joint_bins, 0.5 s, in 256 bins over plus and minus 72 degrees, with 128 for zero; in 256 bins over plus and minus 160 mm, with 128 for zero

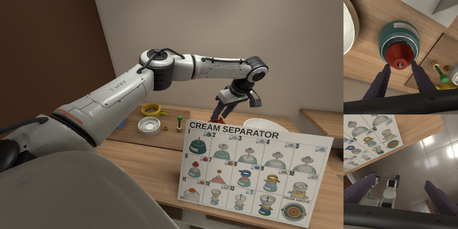R joints 106 44 -78 108 -70 109 -112, 397 -188 293, -1 0 -100, 0 -100 0, 128. L joints 100 18 -105 57 87 -90 -76, 629 220 161, 12 28 -95, -91 41 0, 54. Torso joints 397. Base. Head 43 38. Camera 133 59 539, 57 54 -61, 69 -73 0

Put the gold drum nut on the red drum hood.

128 128 128 128 128 128 128 255 135 135 129 120 136 120 131 107 127 128 128 128 128 128
